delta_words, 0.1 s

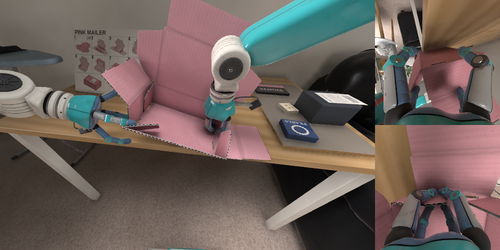R 91 267 312, 5 98 21, -81 16 -56, 5, tips 0 -11 124, 11 0 124, 0 7 124, -7 0 123. L -151 205 268, 88 44 20, -41 46 79, 111, tips 0 58 124, 57 0 123, 0 -67 121, -72 0 119. Base. Head 2 40. Camera 1035, 0 64 77, 100 0 0

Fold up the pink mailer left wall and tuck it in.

R left 3 down 9 near 2 tipnear 1 close 5t500508495i487500494m500486493r509500494 L right 9 down 7 near 4 tipaway 2 ccw 1 tipleft 10 close 12t500496500i498500500m500508502r511500504 B500500500
